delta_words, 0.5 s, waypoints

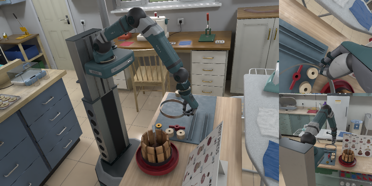R 158 739 933, -35 91 24, 74 42 -52, 0, tips 15 39 124, 24 51 125, 7 52 125. Base. Camera 1699, -7 53 85, 99 14 0

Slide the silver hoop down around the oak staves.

R left 56 up 77 near 121 tipaway 2 cw 11 tipleft 2t501516494i499494497m499493497 B500500500
